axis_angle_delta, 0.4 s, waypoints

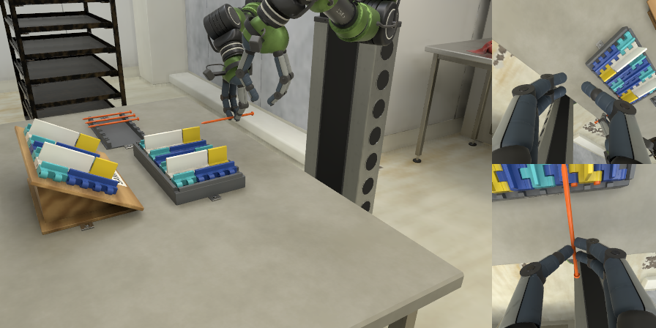R 373 11 106, 0 -1 -100, -17 -99 1, 0, tips 0 -9 145, 12 8 146, -12 9 146. L 482 240 232, 0 0 -100, 48 -88 0, 22, tips 0 20 145, 12 -19 147, -12 -19 147. Base. Camera 1066 879 482, -58 -69 -42, -77 64 1

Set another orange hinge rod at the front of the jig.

right position: -1.7 3.1 -6.1; rotation: 0.99 -0.15 -0.06 0.9; gripper: 0.0; thumb: 0.0 1.3 -0.6; index: 0.0 -1.1 -0.5; middle: 0.0 -1.0 -0.5
left position: 0.0 0.0 0.0; gripper: 2.2; thumb: 0.0 0.0 0.0; index: 0.0 0.0 0.0; middle: 0.0 -0.1 0.0
base: 0.0 0.0 0.0
